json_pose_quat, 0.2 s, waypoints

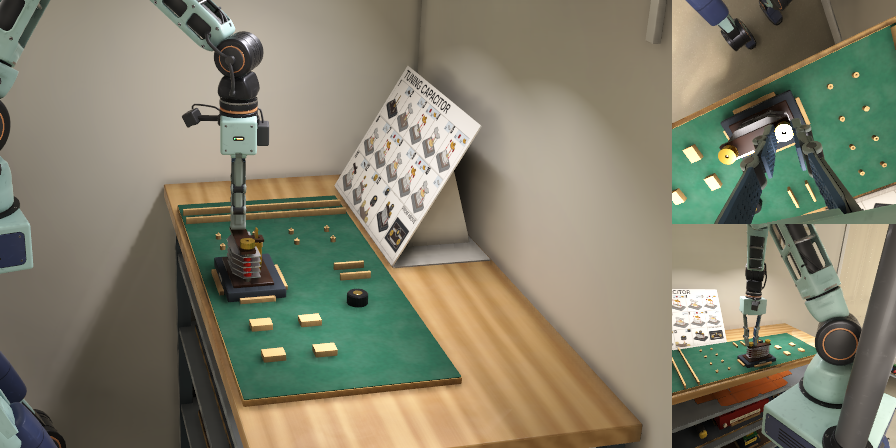R 451 -116 122, 0 1 -100, 38 92 0, 22. Base. Camera -244 -1776 851, 44 81 -38, 89 -46 3
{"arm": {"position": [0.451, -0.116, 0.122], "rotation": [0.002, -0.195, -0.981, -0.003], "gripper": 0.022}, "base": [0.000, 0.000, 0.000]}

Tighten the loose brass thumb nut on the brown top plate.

{"arm": {"position": [0.451, -0.116, 0.123], "rotation": [0.002, -0.207, -0.978, 0.001], "gripper": 0.017}}
